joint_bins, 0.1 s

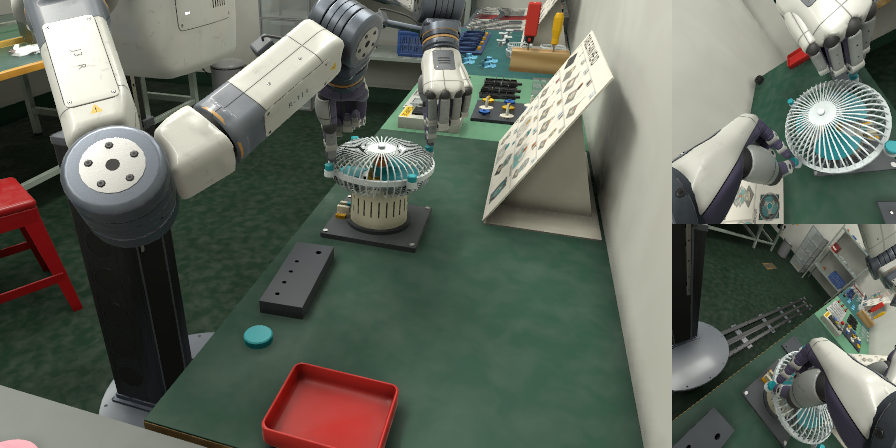R joints 42 37 -49 121 86 -87 -41, 365 -63 152, 0 0 -100, -35 94 -1, 0, tips 14 38 125, 16 54 126, 7 43 74, -10 41 65, -21 39 59. L joints 72 44 -83 109 81 -52 -8, 497 63 148, 0 0 -100, -34 94 0, 0, tips 15 -38 125, 16 -55 126, 6 -43 74, -10 -40 65, -22 -40 59. Torso joints 728. Base. Camera 628 -820 459, -28 83 -48, 95 32 0

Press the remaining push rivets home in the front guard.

129 128 128 128 129 127 129 0 128 128 128 128 128 128 128 128 128 128 128 128 128 128 128 129 128 129 128 129 127 128 0 128 128 128 128 128 128 128 128 128 128 128 128 128 128 129 128 128 128 128
